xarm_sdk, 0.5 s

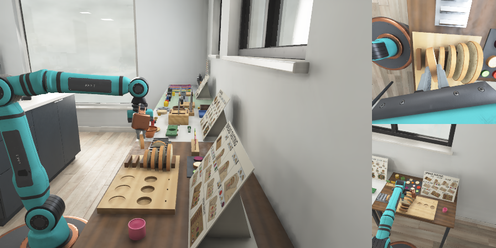R 511 -109 151, 0 1 -100, 100 -8 0, 15. Base. Camera 318 -1196 520, 34 90 -27, 94 -35 1
arm.set_servo_cartesian([510.7, -109.3, 151.2, -180.0, -0.3, 85.5])
arm.set_gripper_position(116)
base.move(0.0, 0.0, 0.0)

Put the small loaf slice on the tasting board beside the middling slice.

arm.set_servo_cartesian([497.2, -124.4, 106.8, -179.9, 0.0, 68.7])
arm.set_gripper_position(78)
